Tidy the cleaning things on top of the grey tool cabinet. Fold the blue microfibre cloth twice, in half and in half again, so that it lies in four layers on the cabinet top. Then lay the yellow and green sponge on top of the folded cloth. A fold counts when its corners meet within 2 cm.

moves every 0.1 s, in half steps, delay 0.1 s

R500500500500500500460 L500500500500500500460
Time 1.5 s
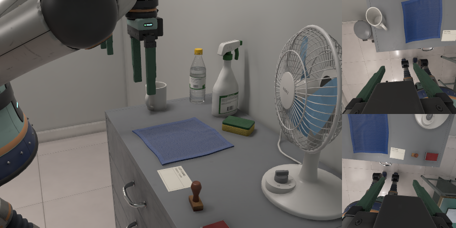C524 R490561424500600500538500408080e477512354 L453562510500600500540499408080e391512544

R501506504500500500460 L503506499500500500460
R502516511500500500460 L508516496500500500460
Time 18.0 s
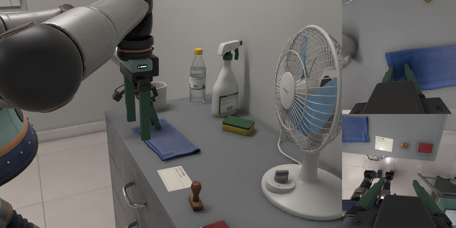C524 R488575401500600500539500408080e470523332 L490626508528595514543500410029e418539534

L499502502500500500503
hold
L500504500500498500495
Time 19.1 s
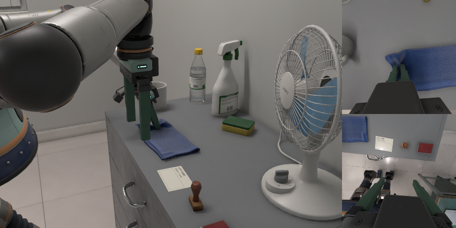C524 R488575401500600500539500408080e470523332 L491626506528595514544501410008e420540533

L503506492
hold
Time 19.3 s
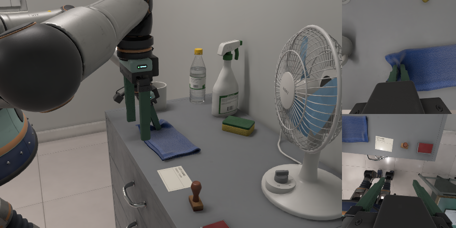C524 R488575401500600500539500408080e470523332 L491626505528595515544501410008e420540532

hold
L502490494
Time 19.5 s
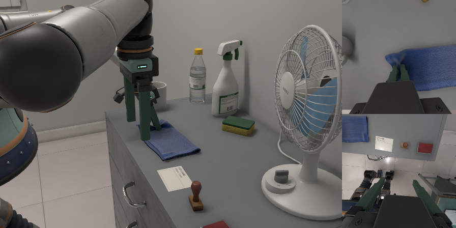C524 R488575401500600500539500408080e470523332 L491626505528595515544501410008e420540532

L505476487
L514454473
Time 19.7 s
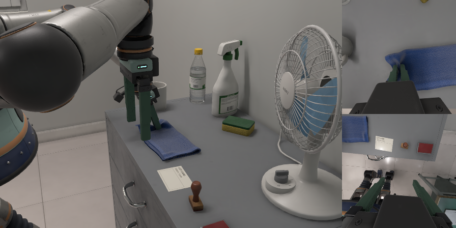C524 R488575401500600500539500408080e470523332 L491625504528595514544501410008e420539532

L519438458498500499500
L527440440
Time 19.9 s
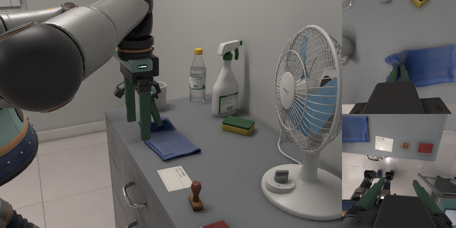C524 R488575401500600500539500408080e470523332 L493619501528595514544500410008e421538531

L532456426e536482451
L534480421499500502500e543490439
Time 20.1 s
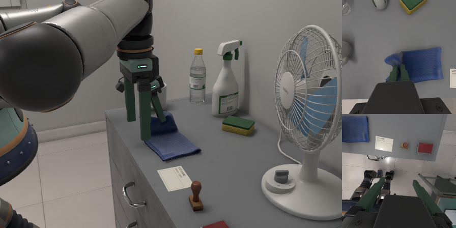C524 R488575401500600500539500408080e470523332 L496613494528595513544500410008e424535528

L530502426
L524514445498500499500
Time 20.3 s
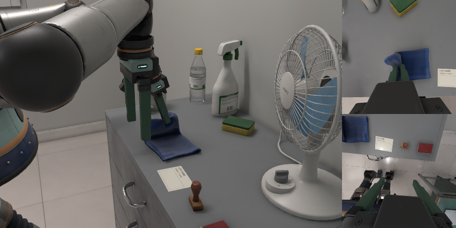C524 R488575401500600500539500408080e470523332 L500612485527595514544500410008e429534521

L514518467
L507510486
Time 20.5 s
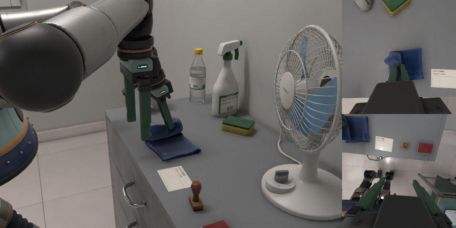C524 R488575401500600500539500408080e471523332 L502613480528595513544500410008e432535515

L501504496
hold
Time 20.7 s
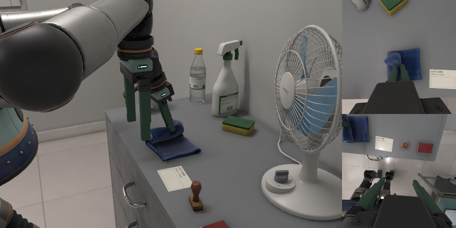C524 R488575401500600500539500408080e470523332 L503614479528595513544499410008e433537514

L500500500
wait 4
L505502498
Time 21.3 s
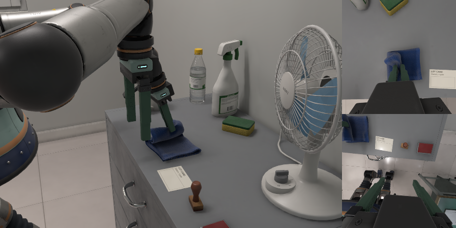C524 R488575401500600500539500408080e470523332 L503614479528595513544499410008e433537514

L510506495
L512514491502500501500
